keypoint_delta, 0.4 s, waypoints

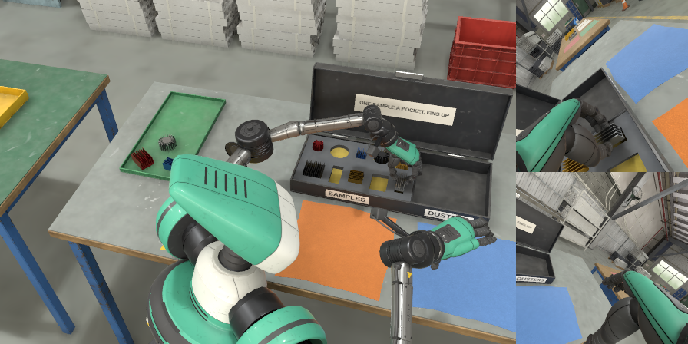R 356 938 678, 37 90 22, 78 -43 45, 96, tips 15 -12 123, 21 106 124, 4 106 125, -13 107 122, -28 104 102. L 350 1169 1093, 1 100 0, -96 0 29, 19, tips 15 -29 124, 24 -63 126, 6 -63 125, -10 -43 56, -22 -42 51. Base. Camera 1253, -4 71 70, 100 6 0

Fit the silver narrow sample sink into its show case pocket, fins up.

R500500500 L499506502515500494486500503t502483495i499509497m499506498r500500500l501501501 B500500500
